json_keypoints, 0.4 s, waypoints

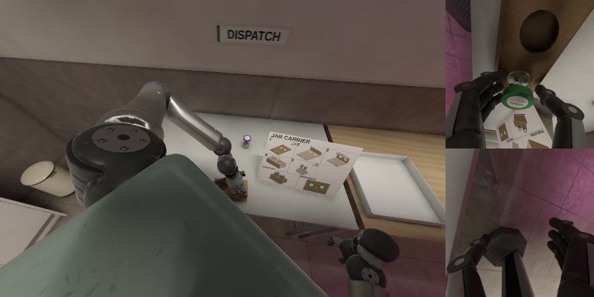R 409 -277 125, 1 -25 -97, -45 -87 22, 101, tips 0 -60 145, 23 58 147, 0 58 147, -23 58 147. L 368 203 78, 22 -18 -96, 58 81 -2, 54, tips 0 36 145, 23 -34 146, 0 -36 147, -23 -34 147. Base. Head 45 54. Camera 105 52 816, 41 41 -81, 71 -70 0
{"right": {"points": [408.4, -247.0, 241.6, 436.4, -225.2, 112.1, 382.5, -329.6, 138.9], "thumb": [0.0, -60.4, 144.9], "index": [23.0, 57.9, 146.8], "middle": [0.0, 57.8, 146.7], "ring": [-23.0, 57.7, 147.0]}, "left": {"points": [341.8, 224.8, 193.0, 390.0, 233.5, 77.3, 346.7, 173.2, 78.5], "thumb": [0.0, 36.0, 144.5], "index": [23.0, -33.7, 146.4], "middle": [0.0, -36.0, 146.5], "ring": [-23.0, -34.2, 146.6]}, "base": [0.0, 0.0, 0.000], "head": [0.791, 0.951]}

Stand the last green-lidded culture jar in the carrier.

{"right": {"points": [408.2, -247.1, 241.6, 436.2, -225.1, 112.1, 382.3, -329.7, 138.9], "thumb": [0.0, -60.4, 145.1], "index": [23.0, 57.8, 146.7], "middle": [0.0, 57.4, 146.9], "ring": [-23.0, 57.2, 147.0]}, "left": {"points": [341.8, 232.4, 247.8, 392.9, 244.2, 132.0, 344.0, 176.1, 133.9], "thumb": [0.0, 42.0, 144.5], "index": [23.0, -40.4, 146.4], "middle": [0.0, -40.3, 146.7], "ring": [-23.0, -40.2, 146.6]}}
